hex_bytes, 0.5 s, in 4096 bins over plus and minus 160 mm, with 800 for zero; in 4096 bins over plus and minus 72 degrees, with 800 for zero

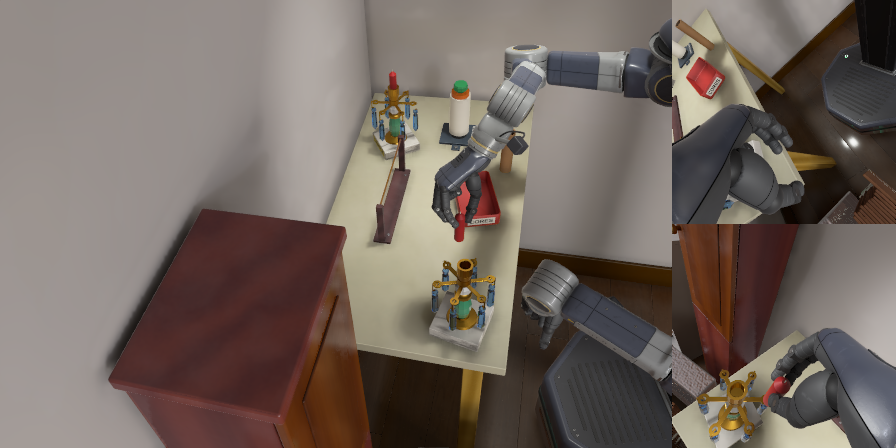R 143 926 850, 5 95 -31, -98 -1 -18, 12, tips 15 32 124, 24 59 125, 6 60 125, -10 43 56, -22 42 51. L 288 1073 675, -7 98 -20, -32 -21 -92, 40, tips 15 -19 124, 23 -74 125, 6 -74 125, -10 -40 66, -21 -39 60. Base. Camera 1215, -8 73 68, 99 11 0

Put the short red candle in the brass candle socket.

A0F8299818617F470CFFF80080080080080080080080080080080080080080080080380880380080080093F800800800800800800800800800800800800800800800800800800
